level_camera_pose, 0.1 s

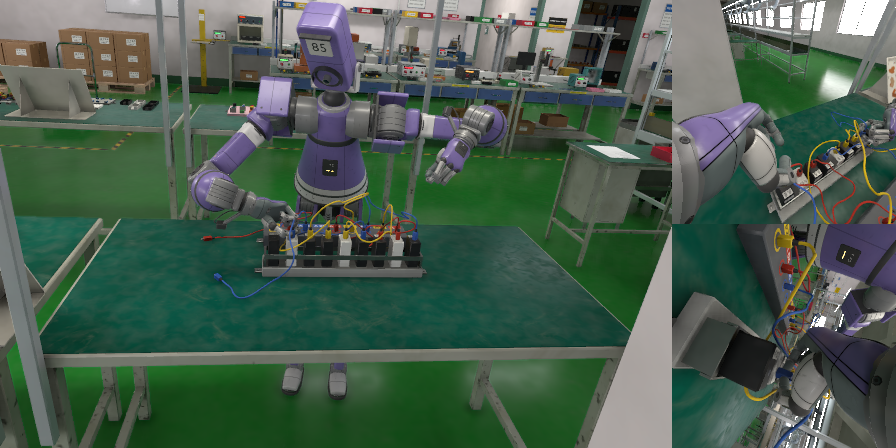R -66 574 1207, 77 42 -48, 49 8 87, 2, tips 17 34 106, 19 57 107, 7 46 63, -10 43 56. L 273 414 1263, -56 82 8, 12 -2 99, 9, tips 17 -30 107, 18 -64 108, 6 -43 74, -10 -40 66. Base. Camera 692, 3 40 91, 100 -7 0
R483643552577542452549508587002t500500500i500500500m500500500r500500500 L568604566444582508512498599009t500500500i500500500m500500500r500500500 B500500500

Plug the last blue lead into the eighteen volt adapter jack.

R483643551577542452549508587000t503508495i502492495m500500499r500501499
